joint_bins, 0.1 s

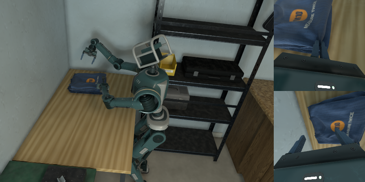R joints 71 31 0 49 22 -103 -116, 623 -494 1048, 36 4 -93, -92 -11 -37, 97. L joints 64 -19 -92 54 61 -28 -11, 451 -330 864, 24 -76 -60, -96 -12 -24, 6. Torso joints 392. Base. Camera 136 1404 2025, -1 -83 -55, -99 -5 9

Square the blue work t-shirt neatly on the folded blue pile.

128 128 128 128 128 128 128 226 127 129 127 130 121 129 133 9 128 128 128 128
